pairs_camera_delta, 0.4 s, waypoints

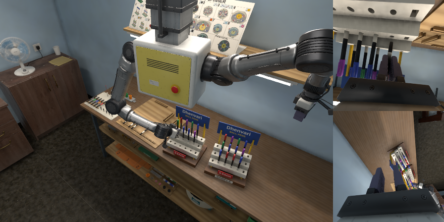R 608 23 974, 1 77 63, -74 43 -52, 24. L 68 133 1417, 57 7 82, -72 -43 54, 8. Base. Camera 1171, -1 -78 -63

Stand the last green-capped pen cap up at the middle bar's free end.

R: position x=-1 y=+0 z=+0 rotation rx=+0.0 ry=+0.0 rz=+0.0 | L: position x=+4 y=+4 z=+8 rotation rx=+0.1 ry=+0.2 rz=-0.1 grip=-3 | base forward=+0 left=+0 turn_left=+0.0
